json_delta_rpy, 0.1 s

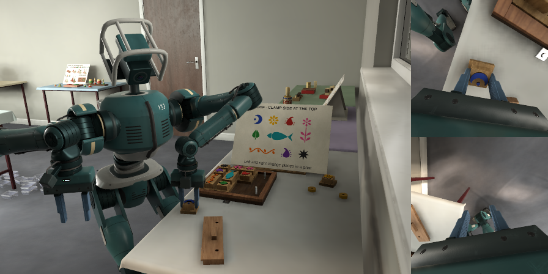R 430 -371 168, -1 0 -100, -50 -87 1, 46. L 333 24 25, 0 0 -100, 72 69 -1, 39. Base. Camera 1231 -543 580, -78 56 -29, 60 80 -4

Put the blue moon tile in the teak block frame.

{"left": {"position": {"x": 0.0, "y": 0.0, "z": 6.7}, "grip": 0.26}}
